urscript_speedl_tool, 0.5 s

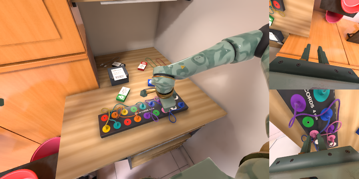R 152 428 281, 25 97 5, -17 -1 98, 22. L -376 216 152, -17 87 47, -94 0 -34, 26. Base. Head -20 47. Camera 483, 0 73 68, 100 0 0

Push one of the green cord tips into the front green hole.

speedl(in_tool([-0.022, 0.072, -0.091, -0.09, -0.09, -0.31]), a=5) # right
rq_move(178) # right
speedl(in_tool([0.000, 0.000, 0.000, 0.00, 0.00, 0.00]), a=5) # left
rq_move(195) # left
set_base([0.000, 0.000, 0.000])
set_head([0.00, 0.00])
